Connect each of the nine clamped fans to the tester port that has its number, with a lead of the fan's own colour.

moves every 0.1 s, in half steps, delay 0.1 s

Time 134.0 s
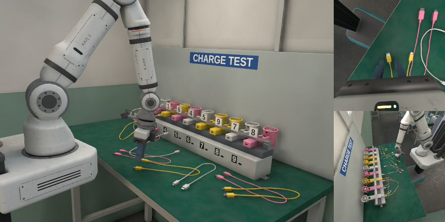C513 R474604501483598503518500598030e462456488

R500504502500496500500
hold
R500500500
R500502500
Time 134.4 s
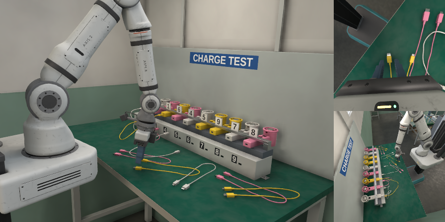C513 R474605501483598502513500599030e463457489

R500510500
R500520502500498500500
R500528502500496500500
R500532502500496500500
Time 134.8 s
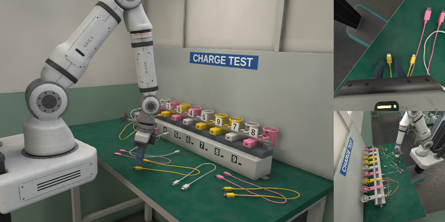C513 R474607501483598502513500599030e465459490

R500530502
R500522500
R500510500
hold
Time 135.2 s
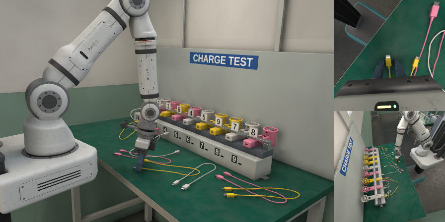C513 R474613502482598502511500599030e470464493

R500504500500500500470
hold
hold
hold
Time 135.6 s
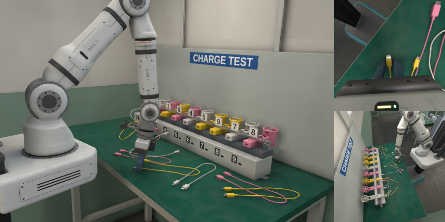C513 R474613501483598501511500599019e470464493

hold
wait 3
R500492502500504500500
R502478502500512500500
R503464507502522500500
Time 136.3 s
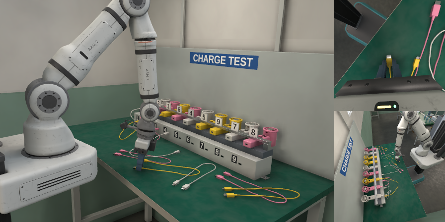C513 R474613501483599502512500599015e469463493

R506456511502532500500
R514468528500544500500
R524484546500554500500
R530494557500560500500
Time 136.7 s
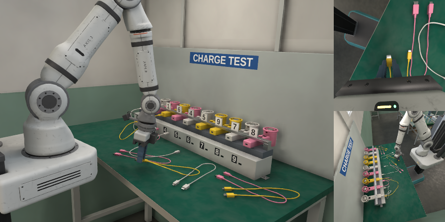C513 R476606504484599506534500594015e464458489

R532496559500562500500
R534498559500564500500
R534498559500564500500
R532498559502562500500
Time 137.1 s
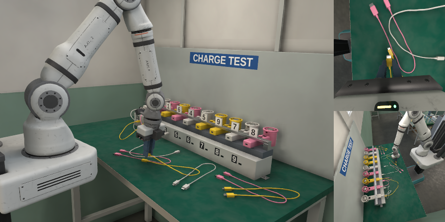C513 R481605515487599511567500575015e463459493

R532498559502562498500
R532498559500564500500
R532498559500564500500
R532498557500562500500
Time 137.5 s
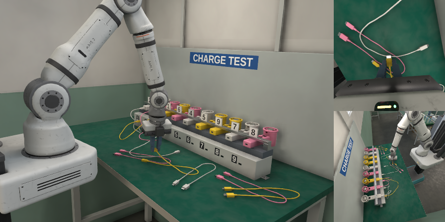C513 R489605529495599515595500532015e463461498

R532498557500562500500
R532498559500564500500
R532498559500564500500
R532498559500564500500
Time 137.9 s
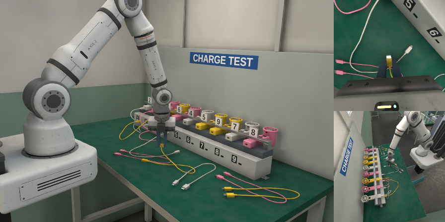C513 R495604539501599516600500493015e462464504

R532496559502564500500
R530498557502562500500
R531498553500558500500
R530500545500550502500
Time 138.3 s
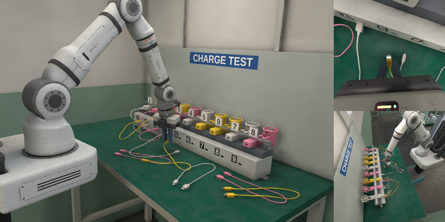C513 R502604551508599513587500450015e462468510

R527502536502540500500
R523502523502528500500
R516502514500518500500
R509500507
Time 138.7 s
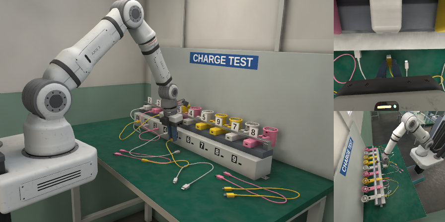C513 R508605560512599510566500425015e463472515

hold
hold
hold
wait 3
R504500503500502500500
